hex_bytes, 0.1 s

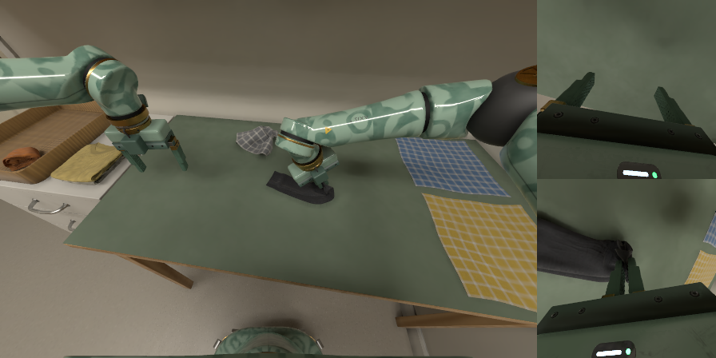R 155 403 324, 47 87 14, 83 -49 27, 8. L -273 333 321, 1 100 -1, 100 -1 3, 100. Base. Head 0 50. Camera 1253, 0 77 64, 100 0 0

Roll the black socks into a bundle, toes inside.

80F7D77FE7B27EA826F4D800800800800800800181800800800800800
